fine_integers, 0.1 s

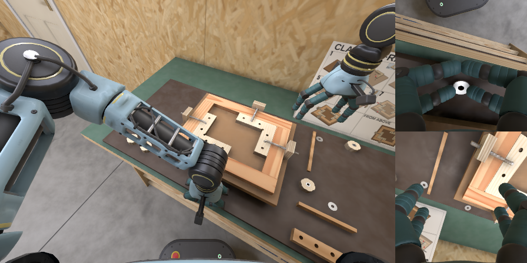R 455 -345 198, 0 0 -100, 9 100 0, 96, tips 19 -56 132, 19 56 131, -19 57 132, -19 -56 131. L 276 -24 9, 0 0 -100, 25 97 0, 0, tips 19 6 108, 19 -7 108, -19 -14 109, -19 15 110. Base. Head 0 52. Camera 129 -2 529, 61 0 -79, 0 -100 0
45534,-34469,19780,-1414,-31353,-37,9562,1863,-5593,13166,1857,5589,13145,-1857,5667,13169,-1857,-5584,13149,27629,-2401,878,3915,31140,-33,0,1857,646,10832,1857,-666,10843,-1857,-1442,10945,-1857,1454,10951,0,0,0,-7,9071

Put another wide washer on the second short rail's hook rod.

46453,-34484,19688,-6165,-30765,-57,7841,1863,-4593,13166,1857,4489,13145,-1857,4667,13169,-1857,-4484,13149,28328,-1000,3439,3781,31169,-18,0,1857,555,10759,1857,-515,10739,-1857,-1048,10711,-1857,1052,10730,-5,-8,-2,8,9078
